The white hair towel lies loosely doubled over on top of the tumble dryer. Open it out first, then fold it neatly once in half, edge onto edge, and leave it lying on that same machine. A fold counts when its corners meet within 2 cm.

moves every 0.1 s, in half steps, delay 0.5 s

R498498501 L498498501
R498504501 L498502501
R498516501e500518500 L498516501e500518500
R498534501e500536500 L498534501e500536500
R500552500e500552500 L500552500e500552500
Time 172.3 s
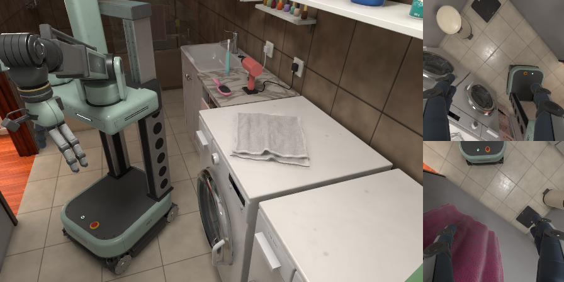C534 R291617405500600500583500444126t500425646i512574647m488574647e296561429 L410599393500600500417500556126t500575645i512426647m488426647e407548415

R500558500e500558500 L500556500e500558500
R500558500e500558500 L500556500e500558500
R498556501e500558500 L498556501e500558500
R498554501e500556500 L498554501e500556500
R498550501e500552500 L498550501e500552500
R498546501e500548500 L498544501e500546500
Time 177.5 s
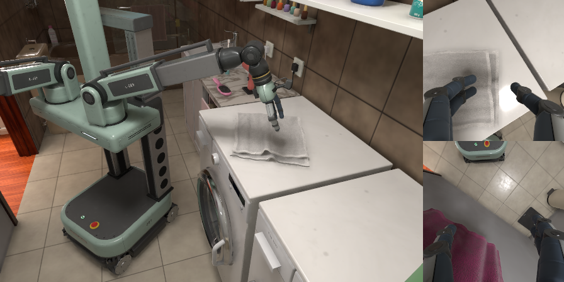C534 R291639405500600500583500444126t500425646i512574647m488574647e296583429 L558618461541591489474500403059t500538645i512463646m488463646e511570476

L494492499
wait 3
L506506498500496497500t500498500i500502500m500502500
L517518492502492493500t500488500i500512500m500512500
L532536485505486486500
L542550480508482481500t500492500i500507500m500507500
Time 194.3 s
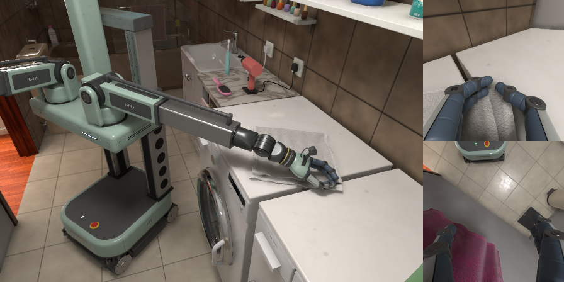C534 R291639405500600500583500444126t500425646i512574647m488574647e296583429 L599651422589538474466516407016t500517645i512485646m488481646e522625450

hold
L494488502501500502500t500512500i500487500m500488501
L491476505501498504500t500525500i500476500m500476501
L485460510502498509500t500535500i500465500m500465500
L480450516502498516500t500539499i500461499m500461499
L470442526504500522500t500525500i500472499m500472499
L460440539505502529500i500483499m500483499
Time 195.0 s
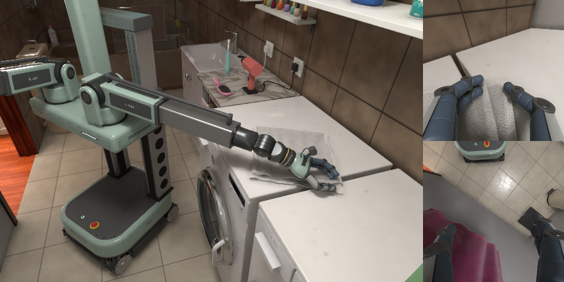C534 R291639405500600500583500444126t500425646i512574647m488574647e296583429 L599651422589538474466516407035t500526646i512475647m488475646e522625450

L448444551506504533500t500506499i500494499
L440450560507506538500
L436456568508506542500
L434458572509506544500
L433460570510508545500
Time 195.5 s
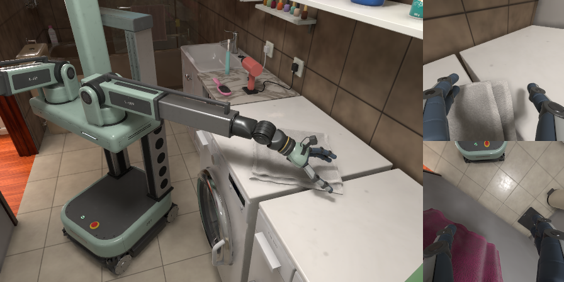C534 R291639405500600500583500444126t500425646i512574647m488574647e296583429 L595643426585547476465514407125t500571646i512429647m488429647e521615452

L434462572509508544500
L438466566508506542500
L445468563507504538500
L457474549506504531500
L469480535504504522500
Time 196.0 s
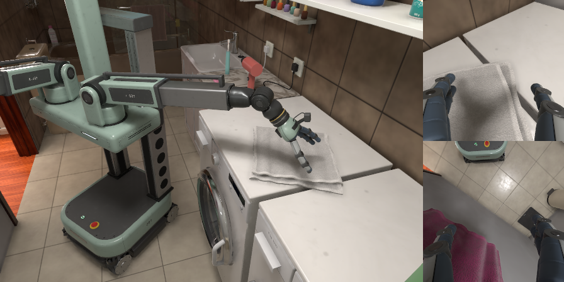C534 R291639405500600500583500444126t500425646i512574647m488574647e296583429 L580633440564573476458507410126t500575645i512426646m488426647e519592465

L480488520
L490494510502500506500
hold
hold
hold
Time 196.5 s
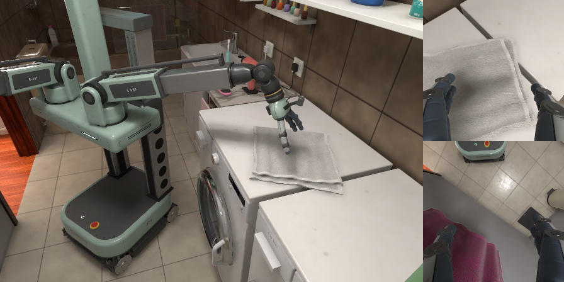C534 R291639405500600500583500444126t500425646i512574647m488574647e296583429 L570628452544587477453500412126t500575645i512426646m488426647e520582473

L501508504502504503500
L505522509505506506500
L510544515510512510500
L512562519513514513500
L512574521514516515500
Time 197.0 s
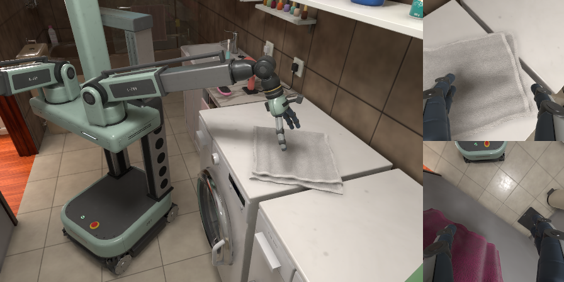C534 R291639405500600500583500444126t500425646i512574647m488574647e296583429 L568627453540589478453500412126t500575645i512426646m488426647e521579475

L512576521514516515500
L509572518511514514500
L507562515509510511500
L502548509505506506500
L499538506
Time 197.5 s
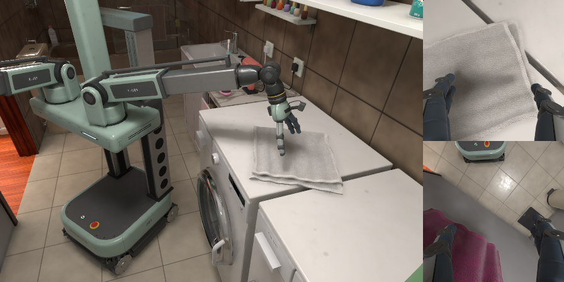C534 R291639405500600500583500444126t500425646i512574647m488574647e296583429 L570636456533592481447502415126t500575645i512426646m488426647e525583475

L498526501
L498516501
hold
hold
Lt500500501
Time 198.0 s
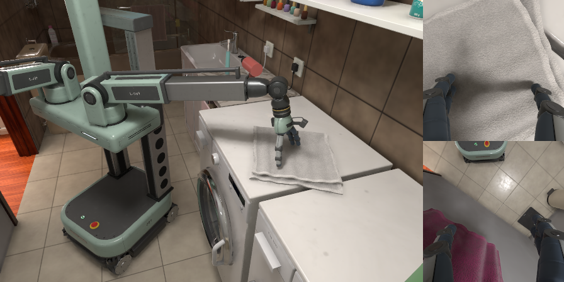C534 R291639405500600500583500444126t500425646i512574647m488574647e296583429 L572650459524596485440502420126t500575645i512426646m488426647e533594476

hold
Lm500501500
hold
L500502497
L501502494499500498500t500499500
L505502486499500496500
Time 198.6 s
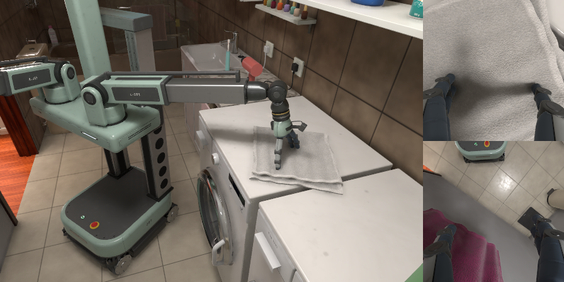C534 R291639405500600500583500444126t500425646i512574647m488574647e296583429 L572653459524596485440503420126t500576645i512426646m488426647e533597476

L508502478497500492500
L514504469494500489500
L519504460492500486500
L521502453490500485500
L524502446489498483500m500502501
L522502444489498483500m500503501
L522502440491498482500t500498501
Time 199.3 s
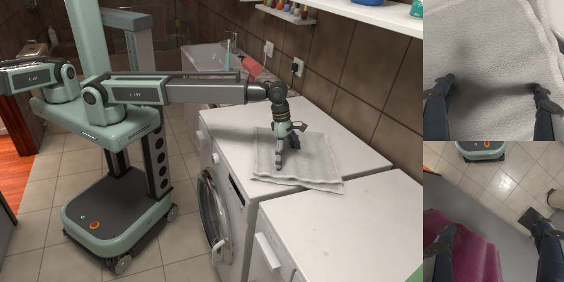C534 R291639405500600500583500444126t500425646i512574647m488574647e296583429 L572653458526595484440503420126t500575645i512426646m488425646e533597475

L520502441490498480500
L517504441490496480500m500503501
L514504443489496483500
L512504447490496485500
L511504456492498486500
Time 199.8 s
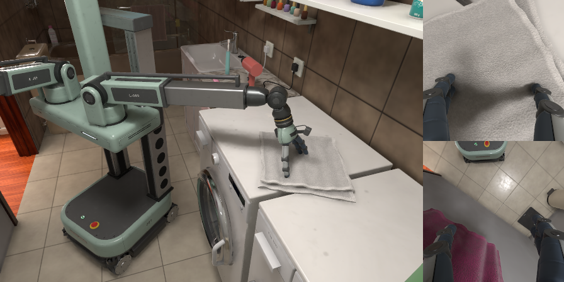C534 R291639405500600500583500444126t500425646i512574647m488574647e296583429 L577653448535591478441503419126t500576645i512426646m488424646e532600470

L507502464493498488500t500499500m500503502
L504502476m500504502
Lm500504502
L499502493500500497500
hold
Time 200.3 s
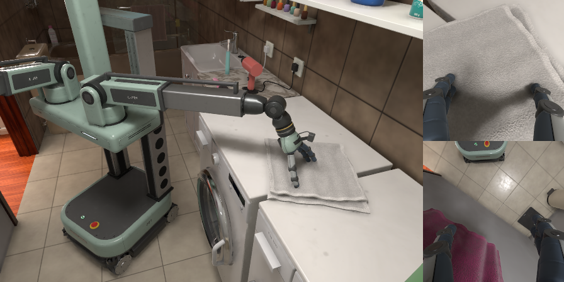C534 R291639405500600500583500444126t500425646i512574647m488574647e296583429 L581653437546584472443504418126t500575646i512426646m488425646e530603463

Lt500501500m500505502
Lt500501500
hold
hold
L498504491499498498500
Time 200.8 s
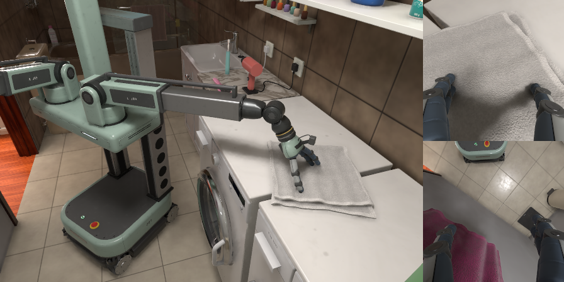C534 R291639405500600500583500444126t500425646i512574647m488574647e296583429 L583653432551581470444504417126t500574646i512426646m488425646e528605461

L497504480499494496500
L496504465498488494500
L493504452497482490500
L490504439495476487500
L489504430495474484500m500504501
L486504424494472479500
L485504423493474475500
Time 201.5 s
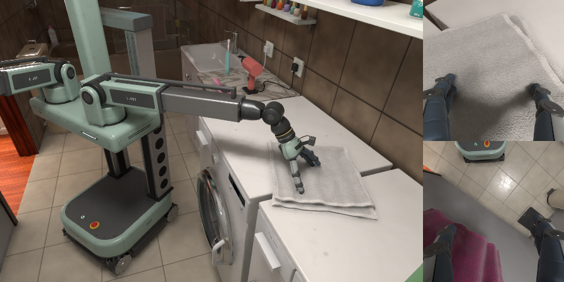C534 R291639405500600500583500444126t500425646i512574647m488574647e296583429 L583653431553579470446505416126t500575645i512426646m488426647e528606460

L485504423492474471500
L485506423493476468500m500502501
L485506425493478465500m500501500
L486506430493482465500
L488506439494484464500m500501500
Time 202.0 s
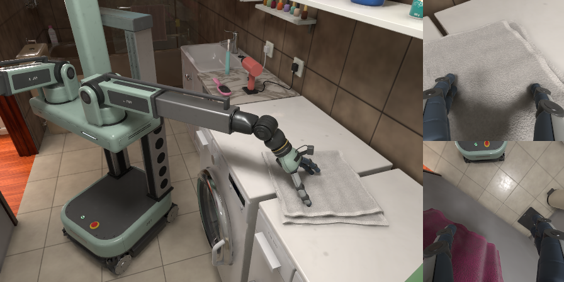C534 R291639405500600500583500444126t500425646i512574647m488574647e296583429 L581653418566572478462506408126t500575645i512426646m488428647e521609447

L489506447496488465500m500500501
L492506458496492472500m500500501
L494504469497496480500
L495504481500498487500
Lt500502499
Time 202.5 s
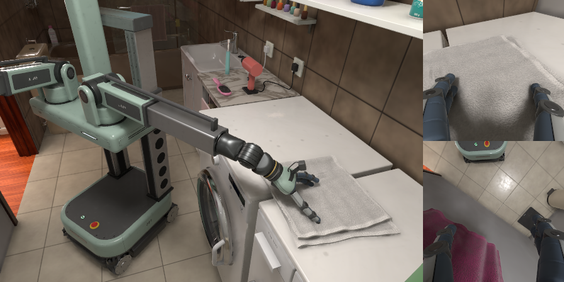C534 R291639405500600500583500444126t500425646i512574647m488574647e296583429 L579653404583554486479507403126t500575646i512426646m488428647e510618430

Lm500503501
hold
hold
L495502497500498500500
L490502497500496500500t500503499m500502500
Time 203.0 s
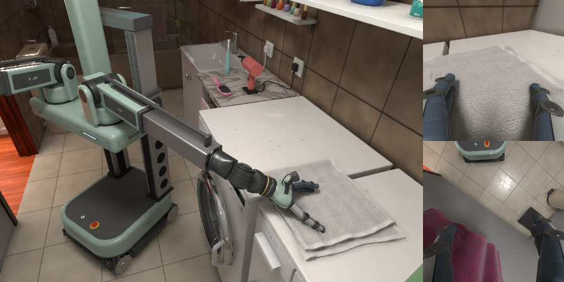C534 R291639405500600500583500444126t500425646i512574647m488574647e296583429 L578653397592539489485508401126t500574646i512426646m488425647e504627421

L483502498501492502500
L480500500501490502500
L480500500
L484502500500494500500
Lm500499500
L493502501500496500500t500499500
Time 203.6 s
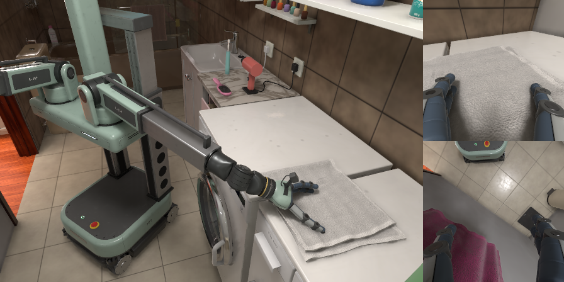C534 R291639405500600500583500444126t500425646i512574647m488574647e296583429 L578653397592538490486507401126t500575645i512426646m488427647e503627420

Lm500498500
hold
Lm500498499
hold
L497496500t500488501i500512500m500511499
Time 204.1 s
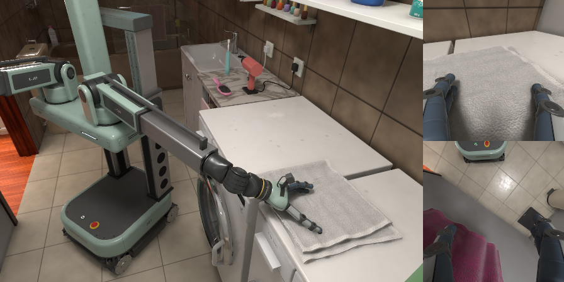C534 R291639405500600500583500444126t500425646i512574647m488574647e296583429 L575653397592538494491507401126t500577645i512426646m488428647e501627418

L497490500t500486501
L496478498501502502500i500511500m500512500
L495464497501504502500t500491500i500511500m500512500
L491452492501508502500t500493500i500511500m500513501
L486450485501516504500t500494500i500511500m500512500
L478454479503524508500t500494500i500511500m500512500
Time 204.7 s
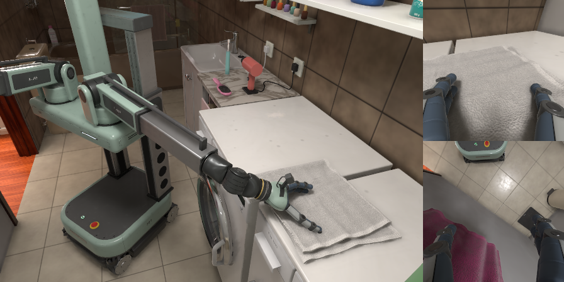C534 R291639405500600500583500444126t500425646i512574647m488574647e296583429 L574653397592538495492507401123t500571646i512432647m488431647e500627417

L473458473503532510500t500494500i500511500m500511500
L469462466504538512500t500493500i500511500m500512500
L466464463503542513500t500492500i500512500m500512500
L465468462504544515500t500491500i500510500m500510500
L465468462504544515500t500491500i500505500m500505500
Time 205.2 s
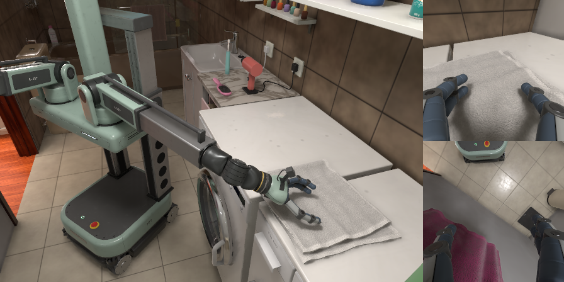C534 R291639405500600500583500444126t500425646i512574647m488574647e296583429 L573646395591540490486508401092t500557646i512449647m488449647e499621418

L466470460503542513500t500491500i500504500m500503500
L468472462503540513500t500491500
L473476468503534510500t500495499i500505499m500505499
L480480478502526509500t500482496i500516497m500516497
L486486485501516504500t500496499i500503499m500503499
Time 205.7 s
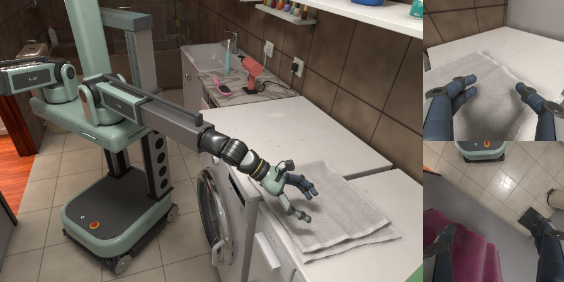C534 R291639405500600500583500444126t500425646i512574647m488574647e296583429 L566639386579550465455508411063t500545646i512465647m488465647e499609425

Li500497501m500497501
L495494497500504500500
L497496500t500503501
Li500498500
hold
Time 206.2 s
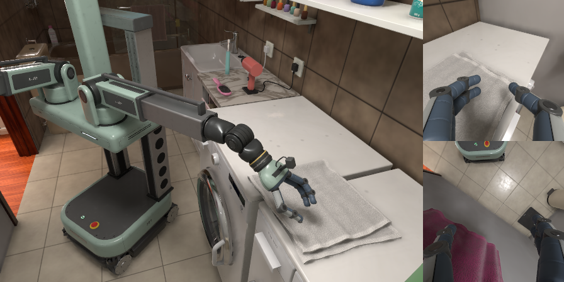C534 R291639405500600500583500444126t500425646i512574647m488574647e296583429 L560635380566556450436506423041t500531644i512473646m488474645e501603427

L497498500t500495501i500504500m500504500
L497504492502500499500t500495500
L496512485502498496500t500499500i500501500m500501500
L493526472503496490500t500492498i500507499m500507499
L493536462503496485500t500499500i500501500m500501500
L491544456505496483500
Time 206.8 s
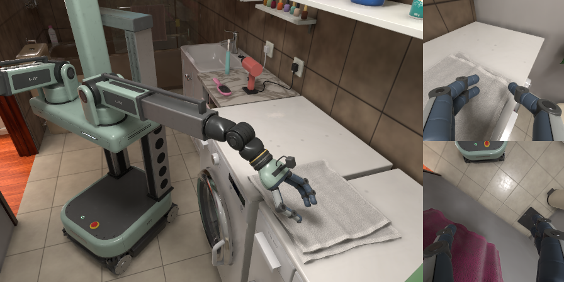C534 R291639405500600500583500444126t500425646i512574647m488574647e296583429 L560634379564557448434505425050t500534645i512467647m488468647e502602427

L491544453505496483500i500499500
L492536461503496485500m500499500
L491526469503498488500
L495514484
hold
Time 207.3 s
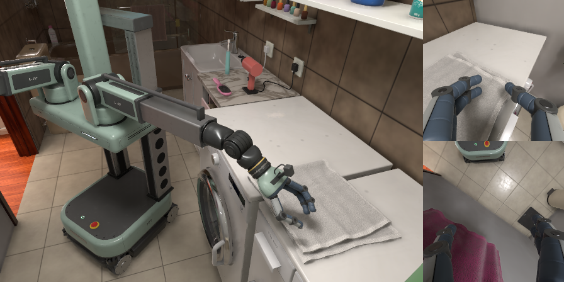C534 R291639405500600500583500444126t500425646i512574647m488574647e296583429 L559639374568554450436511424037t500527645i512473647m488473647e499609420

hold
hold
hold
L500502500
L501508502501498502500
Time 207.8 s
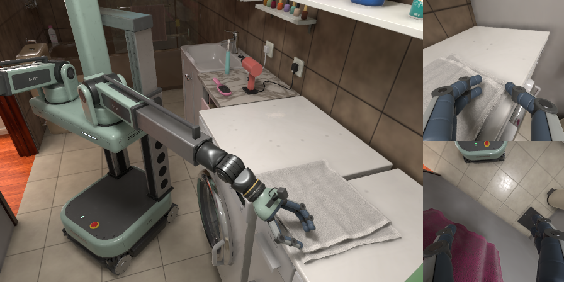C534 R291639405500600500583500444126t500425646i512574647m488574647e296583429 L558646367574549453439518423040t500529646i512472647m488472647e496616414

L502516503
L502522503
L501524502501500502500
L500522500
L500516500
L498510501
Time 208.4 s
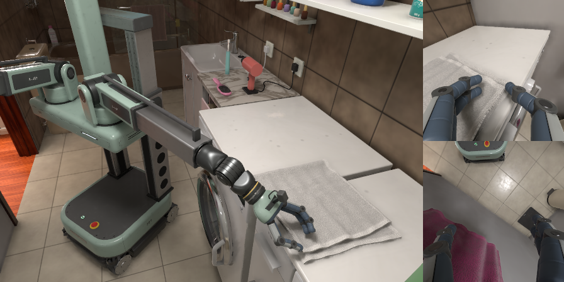C534 R291639405500600500583500444126t500425646i512574647m488574647e296583429 L559648367574549454439518423040t500529646i512472647m488472647e496617414

L498504501
hold
hold
hold
Lt500495500i500505500m500505500
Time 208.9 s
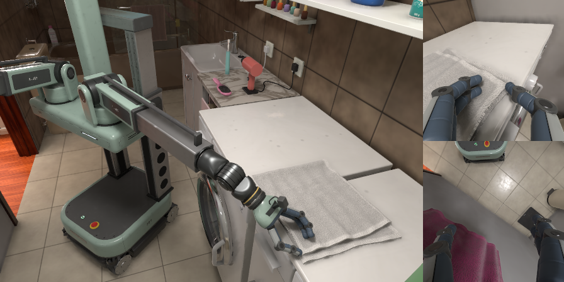C534 R291639405500600500583500444126t500425646i512574647m488574647e296583429 L559653367573550454439518423040t500529646i512472647m488472647e497621413

hold
Lt500495500
Lt500495500i500505500m500506500
Lt500495500i500505500
Lt500495500i500505500m500506500
Lt500495500i500505500m500507499
Lt500495500i500505500
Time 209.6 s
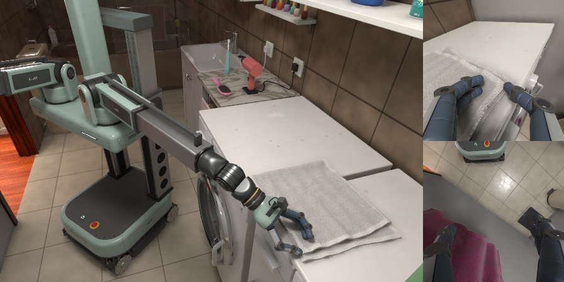C534 R291639405500600500583500444126t500425646i512574647m488574647e296583429 L559653367573550454439518423034t500525646i512476646m488474647e497621413

Lt500495500i500505500m500507499
Lt500495500i500505500
Lt500495500i500505500m500506499
Lt500495500i500505500m500506499
Lt500495500i500505500m500506499
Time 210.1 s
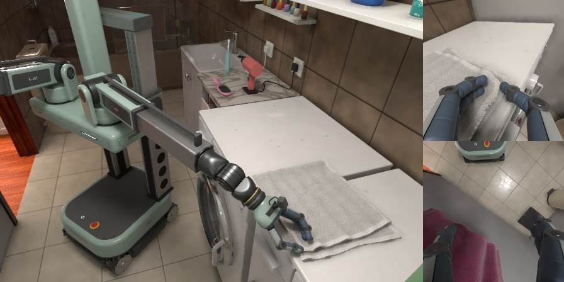C534 R291639405500600500583500444126t500425646i512574647m488574647e296583429 L559653367573550454439518423022t500519646i512482647m488477647e497621413

Lt500495500i500505500
Lt500495500i500505500m500501500
Lt500495500i500505500
Lt500494500i500505500
Lt500494500i500505500
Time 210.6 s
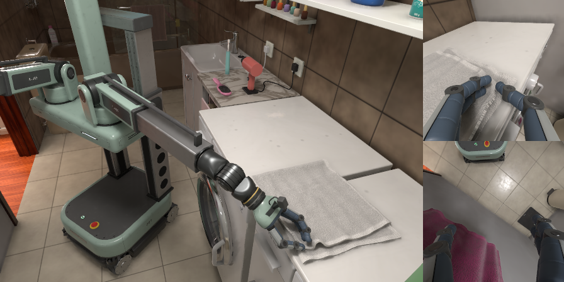C534 R291639405500600500583500444126t500425646i512574647m488574647e296583429 L559653367573550454439518423010t500512646i512489647m488480647e497621413

Lt500494497i500505498m500506498
Lt500482489i500515492m500517494
Lt500472480i500524486m500527489
Lt500471478i500526484m500528487
Lt500473480i500525485m500525489
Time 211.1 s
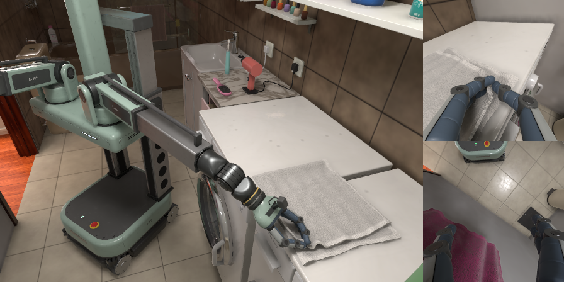C534 R291639405500600500583500444126t500425646i512574647m488574647e296583429 L559653367573550454439518423000t500505646i512495647m488480647e497621413

Lt500475481
Lt500475482i500520488
hold
hold
L497494500
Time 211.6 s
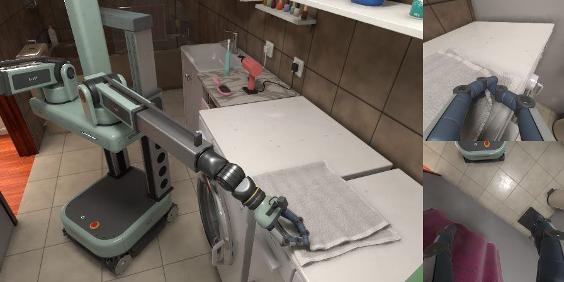C534 R291639405500600500583500444126t500425646i512574647m488574647e296583429 L559653367573550454439518423000t500498642i512501645m488485646e497621413

L497486502
L498474507
L496464511
L497458512
L497458512
L497462510
L497470510
hold
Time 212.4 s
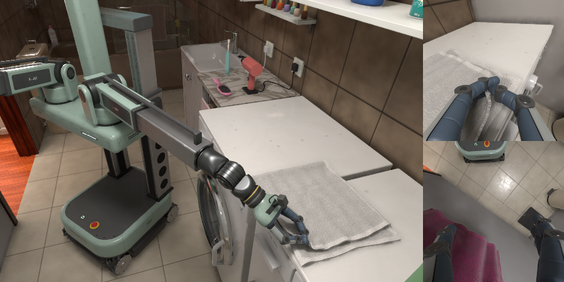C534 R291639405500600500583500444126t500425646i512574647m488574647e296583429 L559651368573550454439518423000t500498643i512502644m488485646e497619414

hold
L498494501
hold
hold
L495490504501494502500
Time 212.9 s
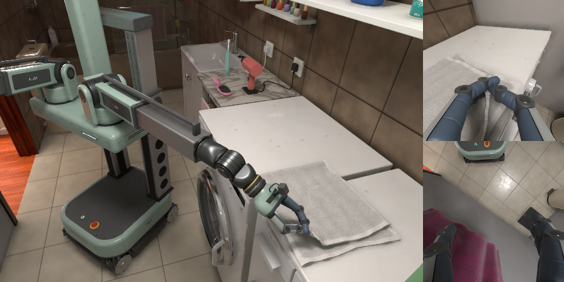C534 R291639405500600500583500444126t500425646i512574647m488574647e296583429 L559644370573550454439518423000t500498643i512502644m488485646e496613416

L495480509501490502500
L491466515501482504500
L490454523502474506500
L485440532503466510500
L482426542503460510500
L478416556503458510500
L475406568503458510500
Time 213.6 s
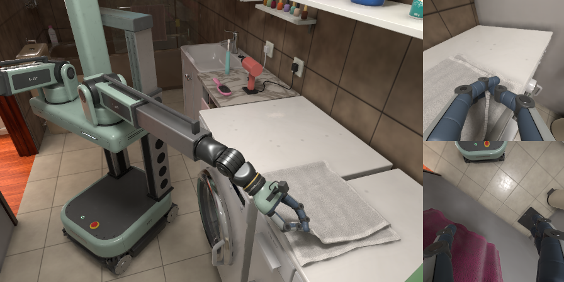C534 R291639405500600500583500444126t500425646i512574647m488574647e296583429 L559642371574551456441518421000t500498642i512502644m488485646e496611416

L472402581504458512500
L467402591501460512500
L465408601501460512500
L461416609501460512500
L462426616501460512500
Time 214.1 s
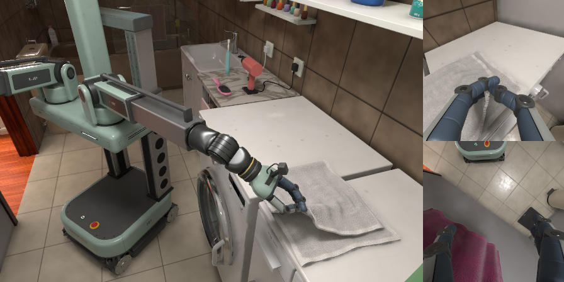C534 R291639405500600500583500444126t500425646i512574647m488574647e296583429 L556630378579556475460516410000t500497642i512502644m488485646e491598412

L458436622500462510500
L457448627499462511500
L456456629499462511500
L455468631499462511500
L455478634499464511500
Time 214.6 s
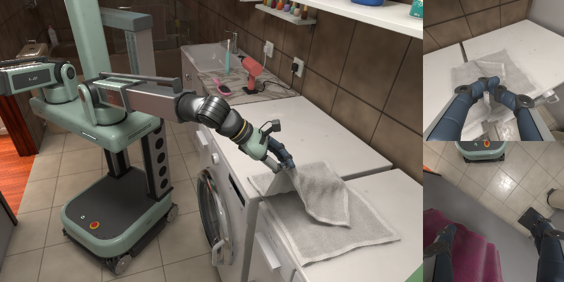C534 R291639405500600500583500444126t500425646i512574647m488574647e296583429 L548610400577564501489515402000t500497642i512502644m488485646e485575419

L455488634497464510500
L455498634497464510500
L455508634497462510500
L455518634496462511500
L455530631496462511500
